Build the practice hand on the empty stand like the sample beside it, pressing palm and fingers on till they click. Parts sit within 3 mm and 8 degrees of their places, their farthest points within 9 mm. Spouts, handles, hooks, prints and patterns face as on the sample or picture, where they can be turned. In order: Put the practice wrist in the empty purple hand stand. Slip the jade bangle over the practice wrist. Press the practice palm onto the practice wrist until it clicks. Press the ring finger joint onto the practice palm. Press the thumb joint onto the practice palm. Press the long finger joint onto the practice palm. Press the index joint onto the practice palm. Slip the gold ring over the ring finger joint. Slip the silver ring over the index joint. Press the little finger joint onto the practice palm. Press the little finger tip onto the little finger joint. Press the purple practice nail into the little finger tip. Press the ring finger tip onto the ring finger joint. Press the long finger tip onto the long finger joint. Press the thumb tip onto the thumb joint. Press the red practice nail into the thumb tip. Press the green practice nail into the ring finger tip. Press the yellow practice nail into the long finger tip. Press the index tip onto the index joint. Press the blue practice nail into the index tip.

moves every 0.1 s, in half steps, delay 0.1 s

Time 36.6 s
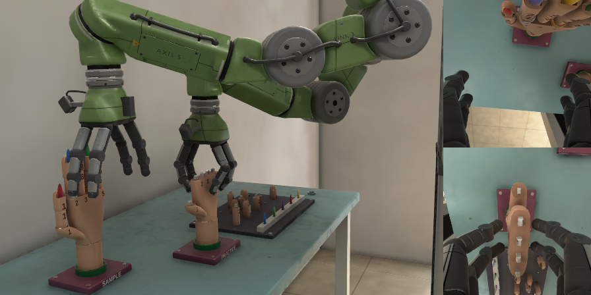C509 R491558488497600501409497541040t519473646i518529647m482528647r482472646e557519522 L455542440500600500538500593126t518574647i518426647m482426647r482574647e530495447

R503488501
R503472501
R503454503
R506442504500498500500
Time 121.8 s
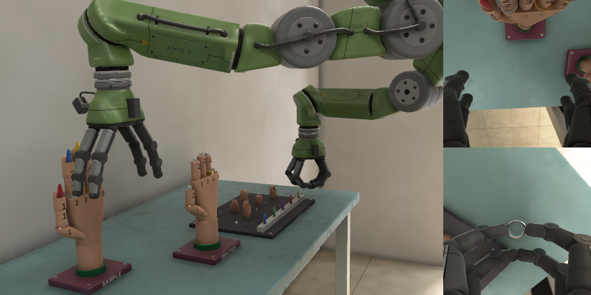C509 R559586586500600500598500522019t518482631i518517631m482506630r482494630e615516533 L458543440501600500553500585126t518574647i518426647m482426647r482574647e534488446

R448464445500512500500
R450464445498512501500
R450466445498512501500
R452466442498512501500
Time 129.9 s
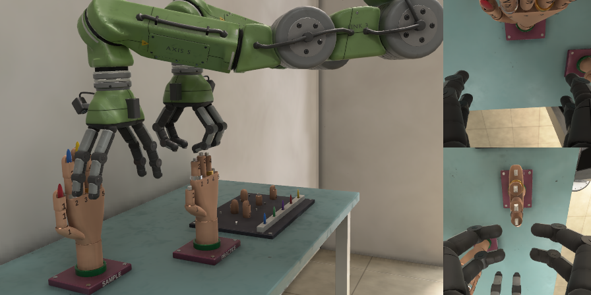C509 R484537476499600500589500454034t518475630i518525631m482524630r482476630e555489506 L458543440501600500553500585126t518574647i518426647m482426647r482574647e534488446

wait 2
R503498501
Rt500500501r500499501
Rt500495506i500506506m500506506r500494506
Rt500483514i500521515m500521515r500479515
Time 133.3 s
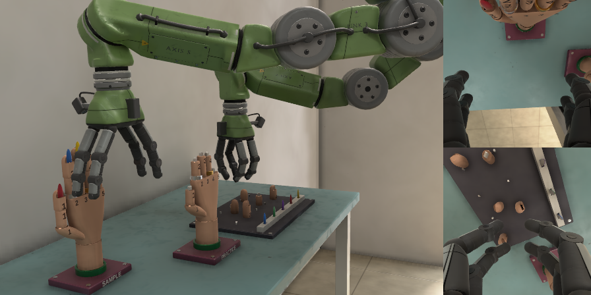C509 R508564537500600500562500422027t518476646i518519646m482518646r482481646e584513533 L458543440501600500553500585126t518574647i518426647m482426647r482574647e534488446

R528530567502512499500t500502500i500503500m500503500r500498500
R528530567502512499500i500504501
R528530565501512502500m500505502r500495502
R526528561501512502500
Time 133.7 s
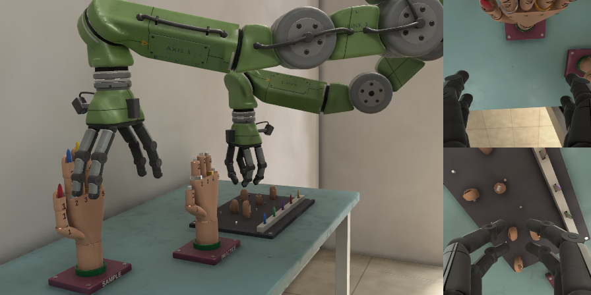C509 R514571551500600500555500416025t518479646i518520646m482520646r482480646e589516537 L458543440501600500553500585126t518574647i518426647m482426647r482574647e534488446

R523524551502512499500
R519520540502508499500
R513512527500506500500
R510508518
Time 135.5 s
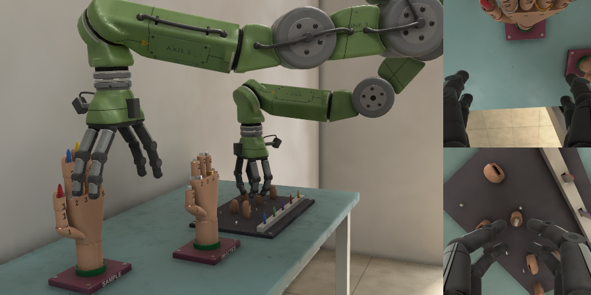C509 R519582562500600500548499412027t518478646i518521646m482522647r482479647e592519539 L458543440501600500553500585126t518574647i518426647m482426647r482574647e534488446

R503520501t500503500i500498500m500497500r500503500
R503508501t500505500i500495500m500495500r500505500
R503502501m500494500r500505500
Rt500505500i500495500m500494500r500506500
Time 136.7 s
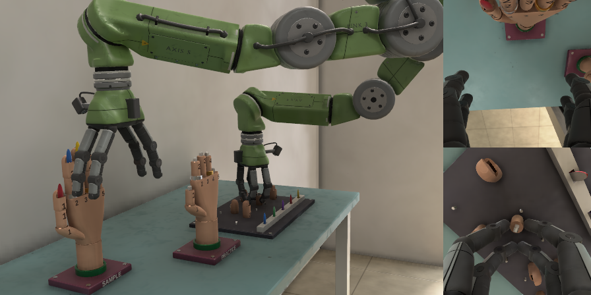C509 R519586562500600500547500412017t518484647i518517646m482507647r482493647e592520539 L458543440501600500553500585126t518574647i518426647m482426647r482574647e534488446

R502496499t500515494i500480492m500482490r500518490
R502490499
R502482499i500480492
R502472499500504500500m500483491
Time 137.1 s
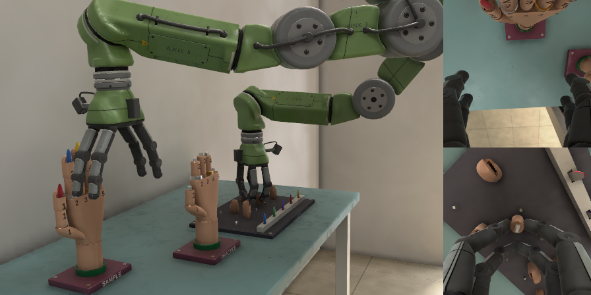C509 R518585562500600500547500412012t518487646i518515646m482505645r482495645e593520539 L458543440501600500553500585126t518574647i518426647m482426647r482574647e534488446

R500464494500510500500
R493458477500528500500
R486456458500548500500
R481456443500560500500
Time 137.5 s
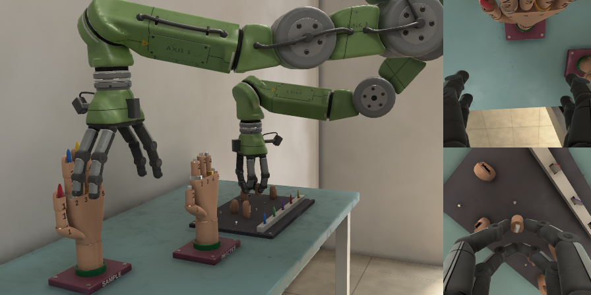C509 R517577559499600500534500406012t518486646i518515646m482505645r482495645e592519539 L458543440501600500553500585126t518574647i518426647m482426647r482574647e534488446

R479458435499564498500
R476458434500566500500
R476456434498568501500
R478456434498568501500
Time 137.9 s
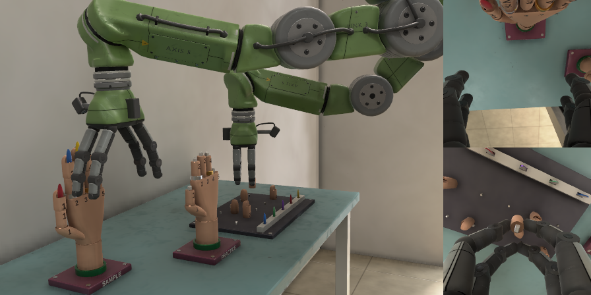C509 R512568546500600501488501401012t518486646i518515646m482505645r482495645e589517536 L458543440501600500553500585126t518574647i518426647m482426647r482574647e534488446

R479456435498566501500
R479456435498566501500
R479454435498568501500
R477452436500568500500
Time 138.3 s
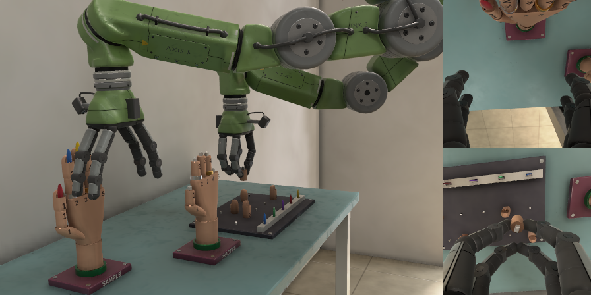C509 R507559532500600500443500418012t518486646i518515646m482505645r482495645e583515532 L458543440501600500553500585126t518574647i518426647m482426647r482574647e534488446

R479454435500566500500
R479454435498566501500
R479454437498566501500
R479452437498568501500
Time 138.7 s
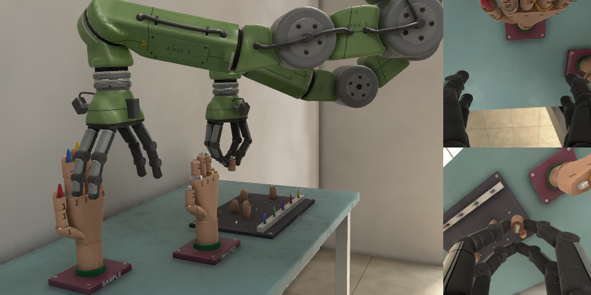C509 R502550518500600500411500454012t518486646i518515646m482505645r482495645e576511527 L458543440501600500553500585126t518574647i518426647m482426647r482574647e534488446

R479454437498566501500
R481458443498560501500
R486464452500552500500
R491474465500538500500
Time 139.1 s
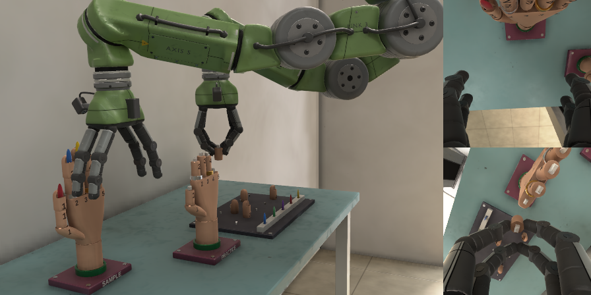C509 R497541505500600500400500499012t518486646i518515646m482505645r482495645e568506522 L458543440501600500553500585126t518574647i518426647m482426647r482574647e534488446

R494484477498522501500
R499490490
hold
R505498503500500500500
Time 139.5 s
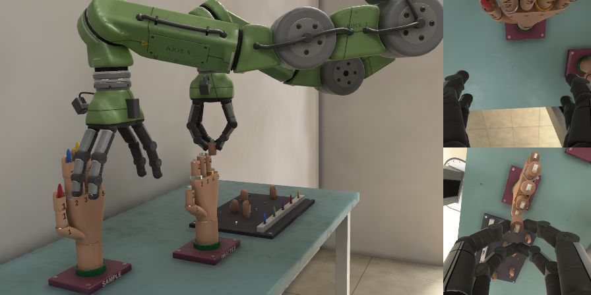C509 R495538501500600500401500513012t518486646i518515646m482505645r482495645e565503519 L458543440501600500553500585126t518574647i518426647m482426647r482574647e534488446

hold
hold
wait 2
R504508499500504500500t500520490i500470484m500473483r500527483
R503516497500508500500t500527485i500461475m500464474r500535474
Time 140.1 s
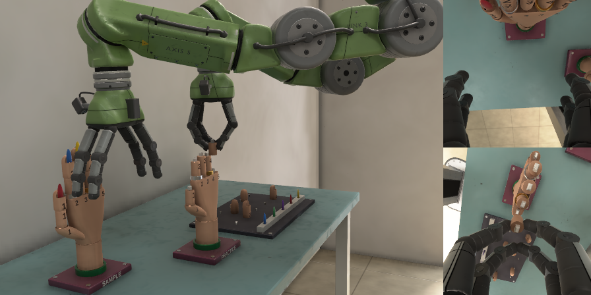C509 R495538501500600500401500513012t518486646i518515646m482505645r482495645e565503519 L458543440501600500553500585126t518574647i518426647m482426647r482574647e534488446

R503524495499510498500t500528484i500461474m500464473r500536473e500510500
R501526496497510499500e500506500
R503526497
R503522501i500461475
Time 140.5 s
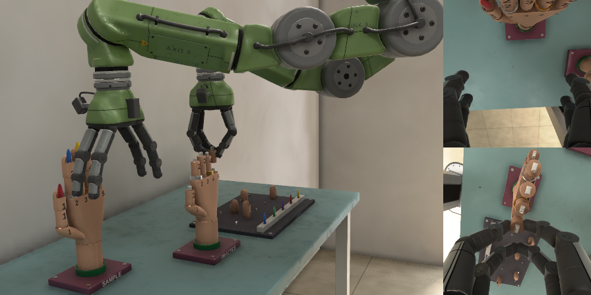C509 R495543500501600499402502519011t518487646i518514646m482504645r482495645e565505519 L458543440501600500553500585126t518574647i518426647m482426647r482574647e534488446

R505518503
R505516503
R506520504
R504524505
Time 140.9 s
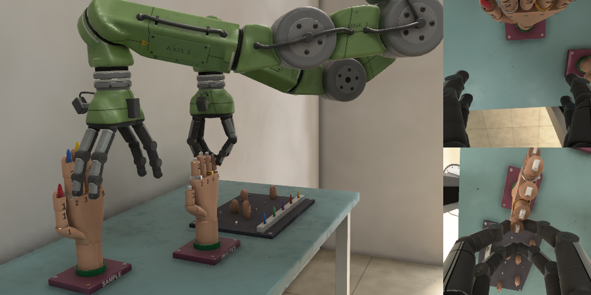C509 R495546500501600499402501520011t518487646i518514645m482504645r482495645e566507519 L458543440501600500553500585126t518574647i518426647m482426647r482574647e534488446

R506526504
R506524504
R506526506
hold
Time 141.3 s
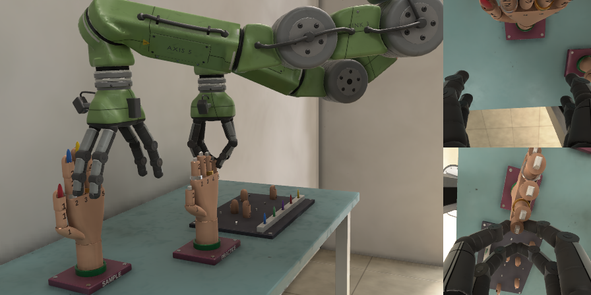C509 R495548500500600498402500520010t518487645i518514645m482504645r482495645e567508520 L458542440500600500553500585126t518574647i518426647m482426647r482574647e534488446

hold
R505516503
R505506503503502497500
R504498501504504499500
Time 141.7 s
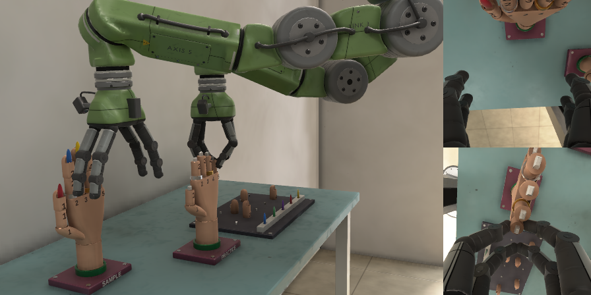C509 R495548500500600497402500520010t518487645i518514645m482504645r482495645e567508520 L458543440500600500553500585126t518574647i518426647m482426647r482574647e534488446

R502492499
R502490499
hold
hold
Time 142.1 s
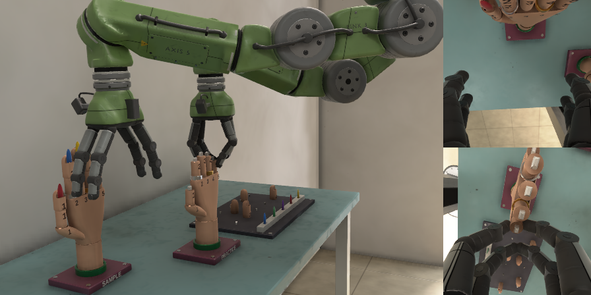C509 R495547500501600499402501522011t518487646i518513645m482504645r482495645e567508519 L457543440501600500553500585126t518574647i518426647m482426647r482574647e534488446

hold
R504498501
hold
hold
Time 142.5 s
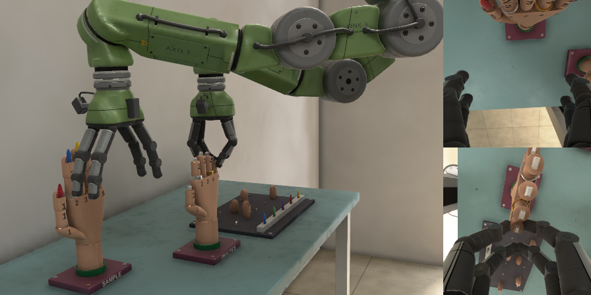C509 R495547500501600499402501522011t518487646i518514645m482504645r482495645e567508519 L458543440501600500553500585126t518574647i518426647m482426647r482574647e534488446

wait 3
Rm500465473r500535473
Rm500466473r500534473
Rt500521490i500471485m500475483r500525483
Rt500506498i500491497m500494497r500506497
Rt500499500i500501500m500504500r500496500
Rt500499500i500501500m500505501r500495501
Rt500498499i500501499m500505500r500495500
Rt500498499i500501499m500504500r500496500
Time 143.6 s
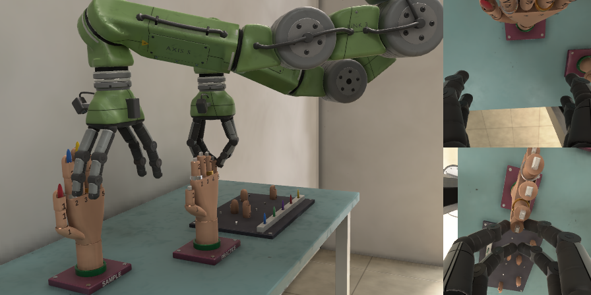C509 R496547500500600499402501522016t518485646i518516646m482508645r482491645e567508519 L458543440501600500553500585126t518574647i518426647m482426647r482574647e534488446

Rt500494500i500506500m500509501r500491501
Rt500493501i500508500m500512501r500488501
Rt500496501i500506501m500511501
Ri500501501r500494501
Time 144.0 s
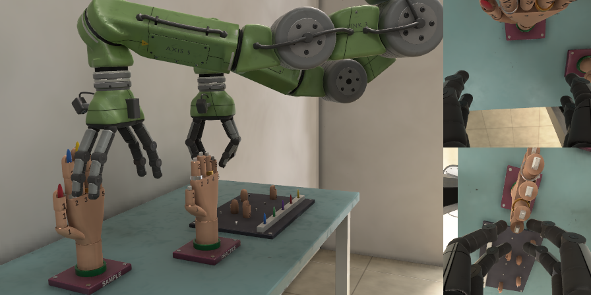C509 R495547500501600499402501522027t518478646i518522646m482518646r482482646e567508519 L458543440501600500553500585126t518574647i518426647m482426647r482574647e534488446

R503496501
R502482499
R502470506500498500500t501500500
R507474527500488500500
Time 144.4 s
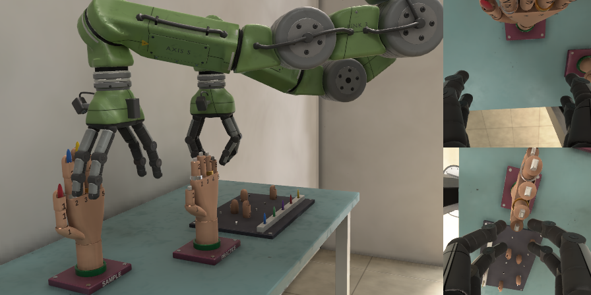C509 R495545500500600499402501522028t518478646i518522647m482522646r482478647e566507519 L458543440501600500553500585126t518574647i518426647m482426647r482574647e534488446

R511488551500476500500
R512510570500468500500m500499500
R514528580502464499500
R515538584502462499500
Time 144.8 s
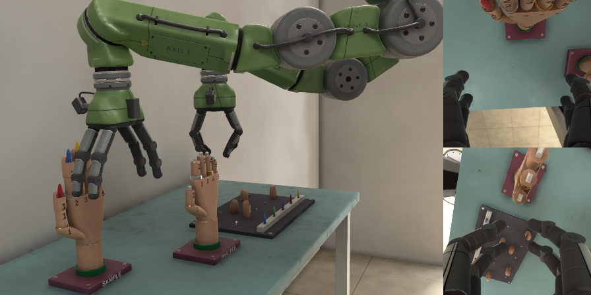C509 R497545511501600499400501504027t519478646i518522647m482522646r482478647e568507523 L458543440501600500553500585126t518574647i518426647m482426647r482574647e534488446

R515540584500460500500
R516540581500460500500
R518540580503460501500
R517538583503462501500
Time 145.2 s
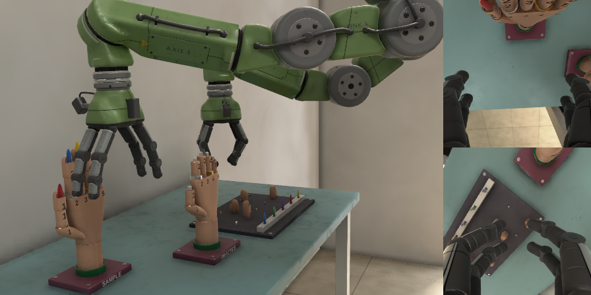C509 R500553529501600499403501475027t519478646i518522647m482522646r482478647e573511530 L458543440501600500553500585126t518574647i518426647m482426647r482574647e534488446

R517538583501462502500
R517538583500462500500
R519538582500460500500
R519538584503460501500
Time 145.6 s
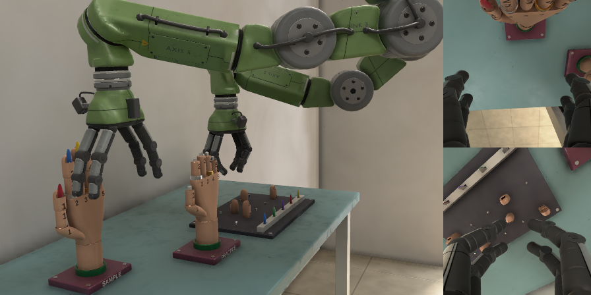C509 R503562546501600500414500449027t519478646i518522647m482522646r482478647e577514536 L458543440501600500553500585126t518574647i518426647m482426647r482574647e534488446

R519538584503460501500
R519538582500462500500
R518538580501462502500
R517536577501464502500
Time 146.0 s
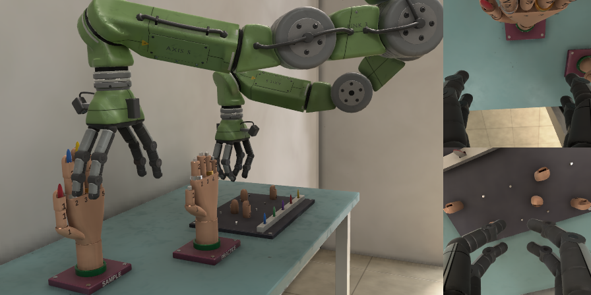C509 R506570563500600499432500427027t519478646i518522647m482522646r482478647e580515542 L458543440501600500553500585126t518574647i518426647m482426647r482574647e534488446

R516532568501466502500
R512522551503476501500
R511516532502486499500
R505506515502494499500
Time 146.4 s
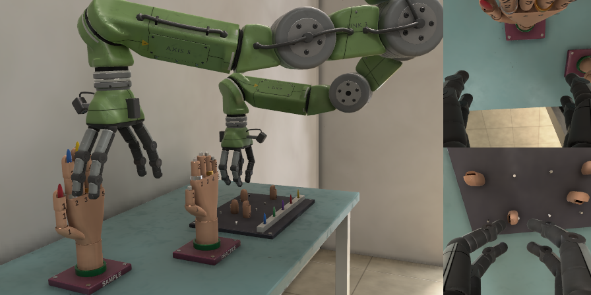C509 R509576576500600500449500414027t519478646i518522647m482522646r482478647e581516546 L458543440501600500553500585126t518574647i518426647m482426647r482574647e534488446

hold
hold
hold
R502508499500498500500e498514501
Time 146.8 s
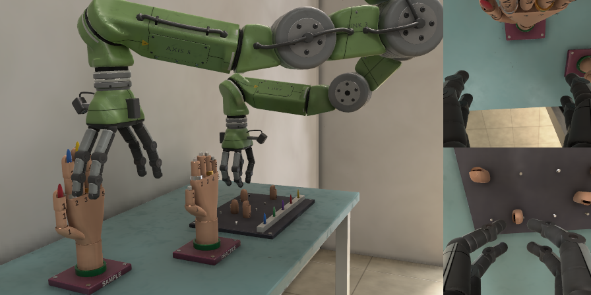C509 R509577577500600500451500413027t519478646i518522647m482522646r482478647e580516547 L458543440501600500553500585126t518574647i518426647m482426647r482574647e534488446

R499520498500496500500 Le498498501
R499532498
R498536501501498502500
R504534499
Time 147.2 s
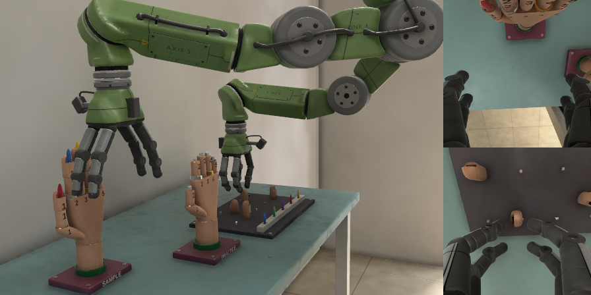C509 R508582577500600500452500412027t519478646i518522647m482522646r482478647e580517547 L458543440501600500553500585126t518574647i518426647m482426647r482574647e534488446

R502520499
R502508499
hold
hold
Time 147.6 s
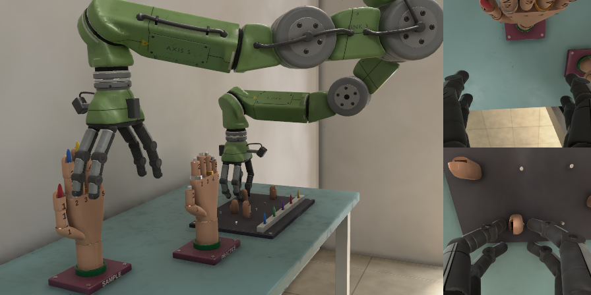C509 R508586577500600500453500412027t519478646i518522647m482522646r482478647e580518547 L458543440501600500553500585126t518574647i518426647m482426647r482574647e534488446

Rt500502500i500497500m500498500r500503500
Rt500504500i500495500m500496500r500505500
Rt500504500i500494500r500505500
Rt500504500i500494500m500496500r500505500
Rt500504500i500494500m500496500r500505500
